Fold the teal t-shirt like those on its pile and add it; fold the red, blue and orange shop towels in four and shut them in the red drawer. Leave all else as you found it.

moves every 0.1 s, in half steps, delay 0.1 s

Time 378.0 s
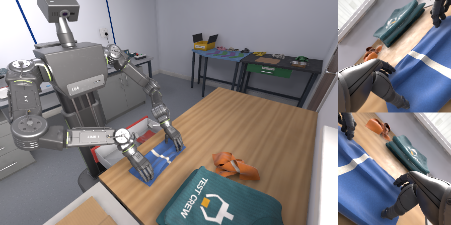C533 R470654364502600498582497443066t513502605i517578606m503583605r489578603l477579590e385583351 L502654405502600498429502570076t513505605i518418606m503415605r490418602l477419589e469609496

R498478501t500510500i500495500r500497500l500498501 L498478501t500483502i500509501m500506500
R498466501t500501499i500498499m500497500r500496500l500497501 L498466501t500482501i500509501m500507500
R498450501t500483499i500509499m500503500r500505500l500505498 L498452501i500506500
R497440500t500484499l500505498e498468486 L497440500t500513498i500492499m500498500r500495500l499493497
R497430500e500460484 L497430500
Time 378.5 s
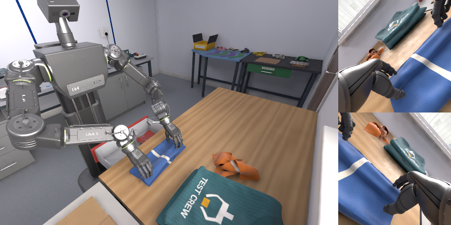C533 R470647364502600498582497443064t513502605i517578606m503580606r489579603l477580590e384579349 L502647404502600498429502570052t513489606i518427607m503421606r490422603l478424591e471607496

R498428501e500458484 L498426501l499495498
R498446501 L498446501i500497499l499496498
R498470501 L500470500
hold
hold
